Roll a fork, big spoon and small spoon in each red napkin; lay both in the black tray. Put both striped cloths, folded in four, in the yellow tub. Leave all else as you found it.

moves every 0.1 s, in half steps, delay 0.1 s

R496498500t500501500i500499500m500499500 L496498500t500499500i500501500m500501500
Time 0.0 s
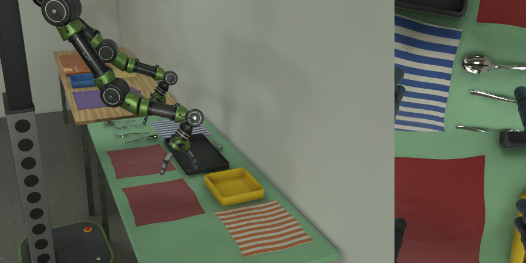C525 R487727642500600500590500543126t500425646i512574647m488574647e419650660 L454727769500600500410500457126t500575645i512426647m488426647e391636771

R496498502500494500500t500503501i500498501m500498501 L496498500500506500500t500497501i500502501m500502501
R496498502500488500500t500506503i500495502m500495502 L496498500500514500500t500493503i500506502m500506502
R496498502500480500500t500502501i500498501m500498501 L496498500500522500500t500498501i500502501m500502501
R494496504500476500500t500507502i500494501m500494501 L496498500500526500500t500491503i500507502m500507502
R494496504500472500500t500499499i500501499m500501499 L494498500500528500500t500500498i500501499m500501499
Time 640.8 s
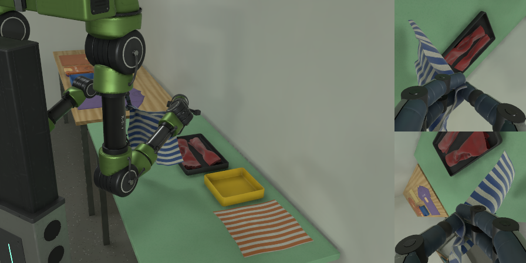C525 R483668643484567572485571431000t500495646i512504648m488503647e445664519 L432668669554576537528442577000t500505646i512497647m488495647e346664570

hold
hold
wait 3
R500502490496500502500 L500502490498500503500
R503506482492502501500 L497506483497498505500
R504510473487504501500 L497510473494498508500
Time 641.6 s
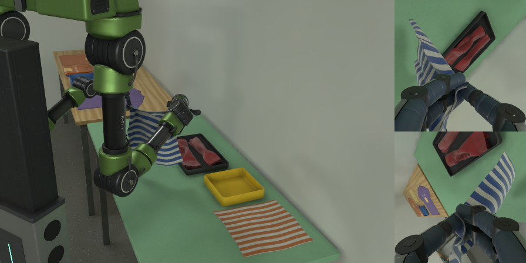C525 R483668642484567572485571431000t500495646i512504648m488503647e445664519 L432668668554576537528443577000t500505646i512497647m488495647e346664571

R505512469483504500500 L494512467491498509500
R506514463479504502500 L493514461490498510500
R509518460476504503500 L493516458490496510500
R510520458474506502500 L492520455489496512500
R509520455472506502500 L492522453488496514500
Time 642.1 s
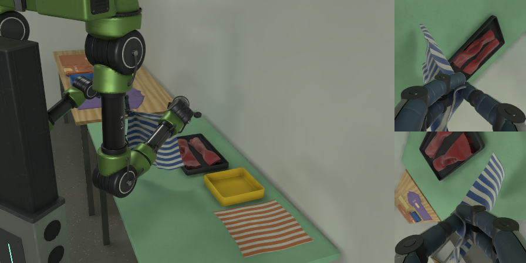C525 R484671636485575564483562424000t500495646i512504648m488503647e444664518 L431671662548581534530448580000t500505646i512497647m488495647e344664569

R509520455472506502500 L492520453488498514500
R509520455472506502500 L492520453488498514500
R509518460474506502500 L491518457489498512500
R506516463477504501500 L491516460490498510500
R506514467482504502500 L492514465493498510500
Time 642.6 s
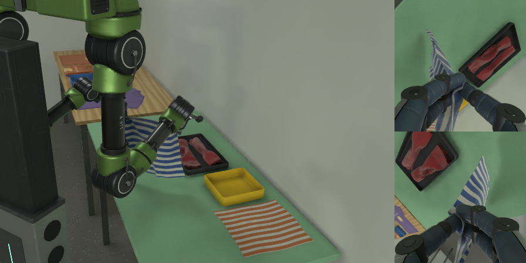C525 R486676628486585550479547414000t500495646i512503648m488503647e444664517 L430675653540587528532457585000t500505646i512497647m488495647e341663568

R505512472484502501500 L493512471494498508500
R504508481489502502500 L495508479
hold
L497500493499500502500
hold
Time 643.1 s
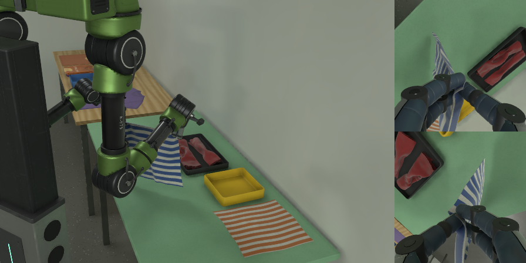C525 R487678623485590542476538411000t500495646i512503648m488503647e444664518 L429678648535590526533462586000t500505646i512497647m488495647e339663568

R500498497
hold
hold
hold
hold
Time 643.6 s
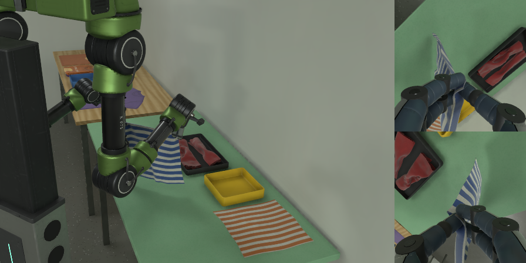C525 R487678623485590541476537410000t500495646i512503648m488503647e444664518 L429678648535590525533463587000t500505646i512497647m488495647e339663568

hold
hold
hold
hold
hold
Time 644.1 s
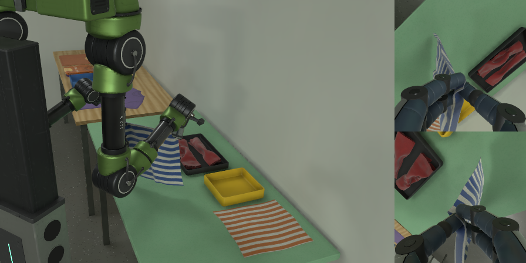C525 R487678623485590541476537410000t500495646i512503648m488503647e444664518 L429678648535590525533463587000t500505646i512497647m488495647e339663568

hold
hold
hold
hold
hold
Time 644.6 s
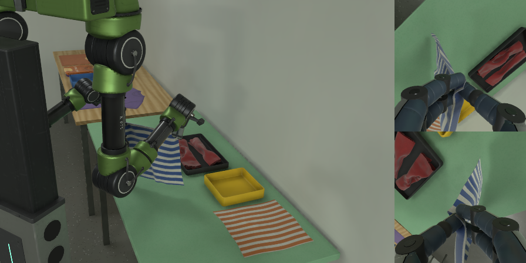C525 R487678623485590541476537410000t500495646i512503648m488503647e444664518 L429678648535590525533463587000t500505646i512497647m488495647e339663568

hold
hold
hold
hold
hold
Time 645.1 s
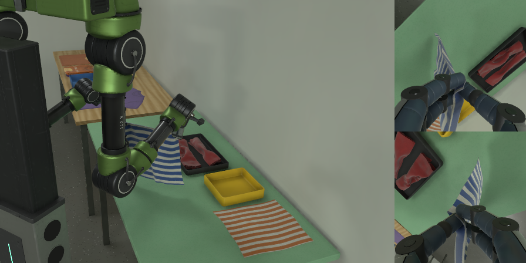C525 R487678623485590541476537410000t500495646i512503648m488503647e444664518 L429678648535590525533463587000t500505646i512497647m488495647e339663568

hold
hold
hold
hold
hold
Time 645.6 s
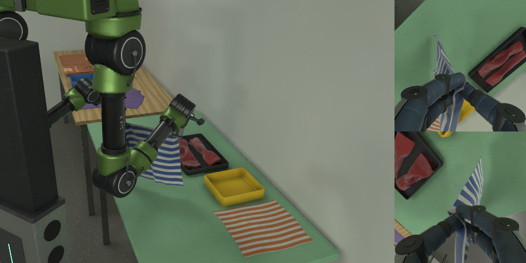C525 R487678623485590541476537410000t500495646i512503648m488503647e444664518 L429678648535590525533463587000t500505646i512497647m488495647e339663568

hold
R490500479498500499500 L491500481498500499500
R485500462 L484502464
R479504449 L477504452497500500500
R478504448497500500500 L477506450497500500500
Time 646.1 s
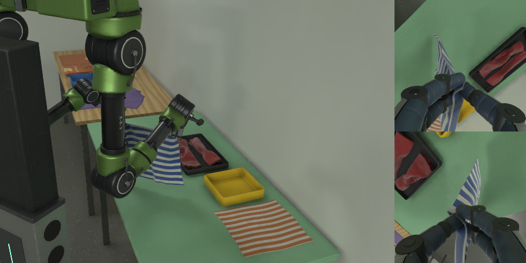C525 R486678621486590541476537410000t500495646i512503648m488503647e443664516 L428678647535590525533463587000t500505646i512497647m488495647e337662567

R480510455 L478508458496500502500
R485512465494500501500 L482514466494500501500
R494522481494500501500 L491522481494500501500
R499530494493500503500 L496532495493500503500
R506542509493500503500 L501542508493500503500
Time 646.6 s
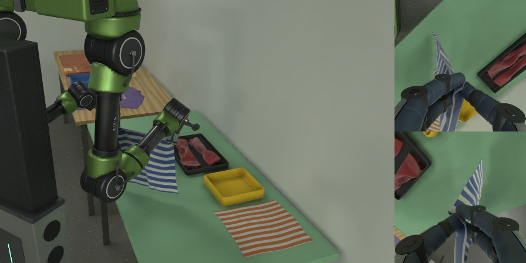C525 R482680613486591539476535409000t500495646i512503648m488503647e438663510 L424680639535591523533465588000t500505646i512497647m488495647e331661564

R511550520492500501500 L506550519492500504500
R514550532492500501500 L513552531490500503500
R517548541492500501500 L516550540490500503500
R522542552490500503500 L521544551490500503500
R525540559490500503500 L524542560492500504500
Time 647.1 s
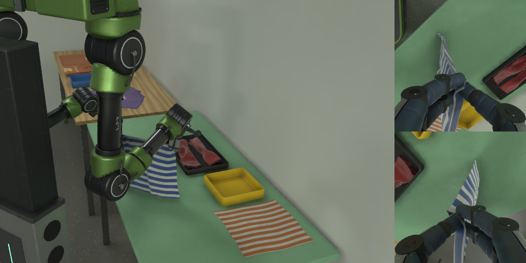C525 R484689617484593534476530408000t500495646i512503648m488503647e441663513 L426689642533593518534471590000t500505646i512497647m488495647e335662566

R529540564492500501500 L526540564492500504500
R527540566492500501500 L526542567493500503500
R527542566492500501500 L526542564492500501500
R527540563492500501500 L524542563492500501500
R525540562492500501500 L524540560493500503500
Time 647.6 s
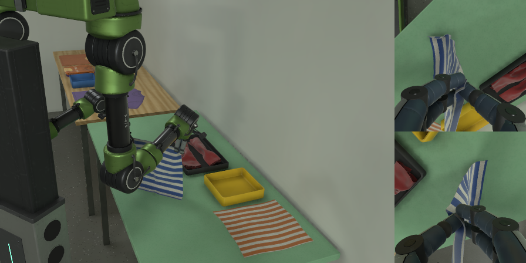C525 R490698629482594528475523406000t500495646i512503648m488503647e449664525 L431698655531594512535477591000t500505646i512497647m488495647e346664573

R525540562 L524540560493500503500
R525538559494500501500 L524540560493500503500
R525538559494500501500 L522538559
R523534555 L522536557496500502500
R522532552497500500500 L519534553496500502500
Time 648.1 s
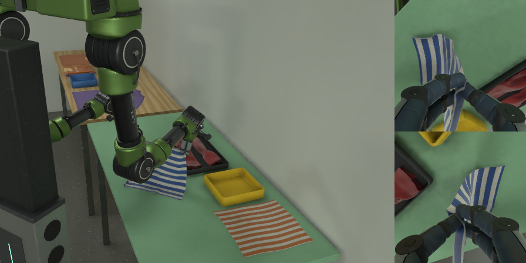C525 R495706641481595523475518405000t500495646i512503648m488503647e456663537 L436706666529595507535483592000t500505646i512497647m488495647e356664583

R522528549497500500500 L519530550
R521526547497500500500 L518528547497500500500
R518524544497500500500 L516526543
R517524541 L516524540497500500500
R515522538 L515522538
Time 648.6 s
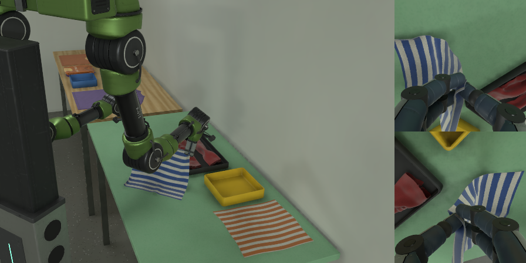C525 R499713651480596520475515404000t500495646i512503648m488503647e462661547 L441713676528596505535485592000t500505646i512497647m488495647e363663591

R516518536498500499500 L514520536
R513518534 L511520532
R513514531 L510516531
R510510521 L507512522
R505504511
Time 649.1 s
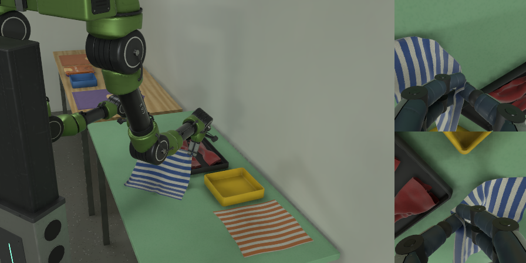C525 R502717658481596519475514404000t500495646i512503648m488503647e466657555 L444717683528596504536486592000t500505646i512497647m488495647e367661597

hold
L500498500500500500500
R500498497
L498498499
hold
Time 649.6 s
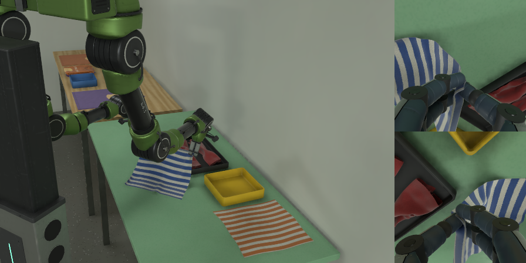C525 R503718660481596519475514404000t500495646i512503648m488503647e467657557 L444718685528596504536486592000t500505646i512497647m488495647e369661599

R500504497502502501500 L498502496
R499514492504502501500 L497512493506500499500
R496524485507502500500 L496522485508500499500
R495530479511500498500 L495528479511498498500
R493530475511500498500 L494530474512498496500
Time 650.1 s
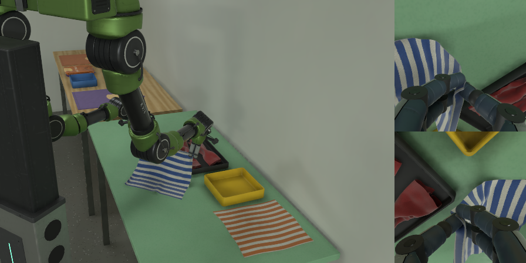C525 R503720659481596522474516405000t500495646i512503648m488503647e466657556 L444720684528596506536484592000t500505646i512497647m488495647e368661598

R492530470514500498500 L492528470513500495500
R489528463515500496500 L489528463515500493500
R484528452518500495500 L483526454517500493500
R482526446518500495500 L479526446517500493500
R479526439518500495500 L476526440519500494500
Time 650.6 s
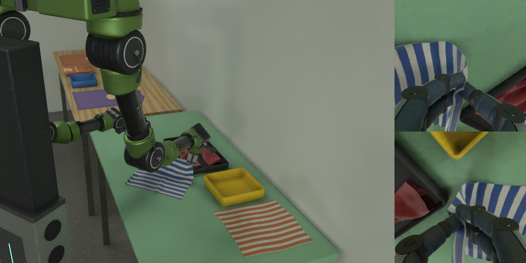C525 R501726653483594531475526407000t500495646i512503648m488503647e462660548 L443726678531594515534474590000t500505646i512497647m488495647e363663591

R476528437518500495500 L476530437517500493500
R476532437518500495500 L476534437517500493500
R478534438518500495500 L478536438516500494500
R479536439518502495500 L479536439516500494500
R480538442515500496500 L480536442513500495500
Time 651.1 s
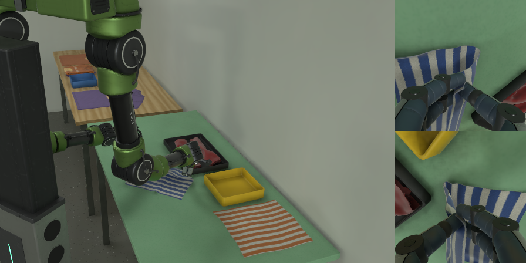C525 R496732641486590542476538411000t500495646i512503648m488503647e455664534 L438732666535590526532462587000t500505646i512497647m488495647e353664580

R480536445514500498500 L480536445513502495500
R481536450511500498500 L479536449511502495500
R483534454511500498500 L483534454511502495500
R484534460508500499500 L484534460
R485532465507500497500 L485532465507500497500
